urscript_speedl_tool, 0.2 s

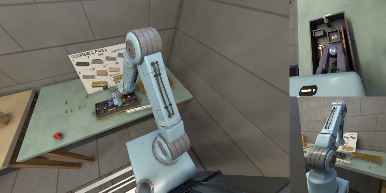R -246 565 389, -71 64 -28, -37 0 93, 19. Base. Camera 615, 0 79 61, 100 0 0

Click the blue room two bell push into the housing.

speedl(in_tool([0.000, 0.000, 0.000, 0.00, 0.00, 0.00]), a=5)
rq_move(151)
set_base([0.000, 0.000, 0.00])
